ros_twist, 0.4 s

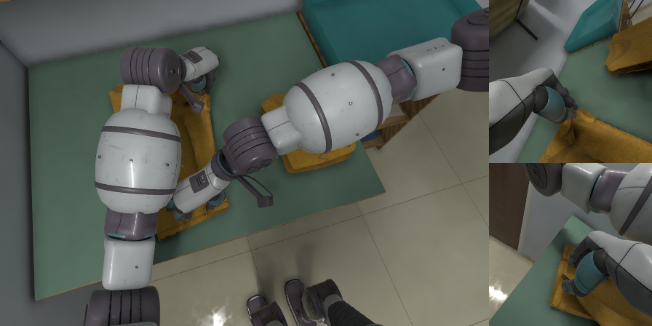R 390 176 39, -1 7 -100, 4 100 7, 40, tips 21 28 153, 30 88 155, 6 88 154. L 685 63 88, 17 1 -98, -60 80 -10, 0, tips 20 -47 154, 31 -61 155, 6 -62 154. Base. Camera 206 143 721, 35 -15 -93, -36 -93 2

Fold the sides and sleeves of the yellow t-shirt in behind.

right_twist: {linear: {x: 0.002, y: -0.002, z: -0.010}, angular: {x: -0.02, y: -0.01, z: 0.00}}
right_gripper: {position: 0.032}
right_thumb: {thumb_x: 0.000, thumb_y: 0.008, thumb_z: 0.000}
right_index: {index_x: 0.000, index_y: -0.011, index_z: 0.000}
right_middle: {middle_x: 0.000, middle_y: -0.011, middle_z: 0.000}
left_twist: {linear: {x: 0.000, y: 0.000, z: 0.000}, angular: {x: 0.00, y: 0.00, z: 0.00}}
left_gripper: {position: 0.000}
left_thumb: {thumb_x: 0.000, thumb_y: 0.000, thumb_z: 0.000}
left_index: {index_x: 0.000, index_y: 0.000, index_z: 0.000}
left_middle: {middle_x: 0.000, middle_y: 0.000, middle_z: 0.000}
cmd_vel: {linear: {x: 0.000, y: 0.000}, angular: {z: 0.000}}
